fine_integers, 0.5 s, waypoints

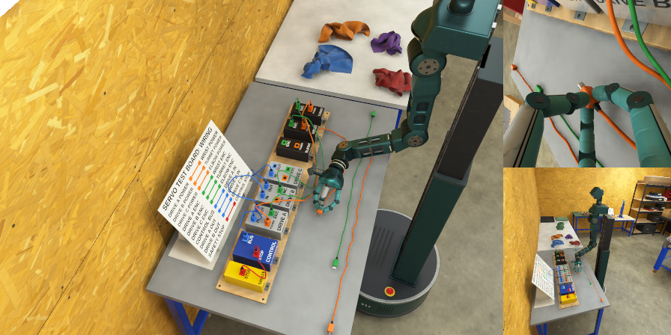R 272 283 48, 3 74 -67, -3 -67 -74, 8, tips 0 -5 145, 14 8 150, -14 8 151. Base. Camera 5 1258 1556, 31 -54 -78, -90 -44 -5
27155,28324,4782,-23010,508,-250,840,0,-545,14537,1425,822,15046,-1350,780,15078,0,0,0

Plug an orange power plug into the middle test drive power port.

27229,27760,6719,-22997,509,-254,1761,0,542,13896,-2127,-878,12145,2249,-920,12075,13,0,3
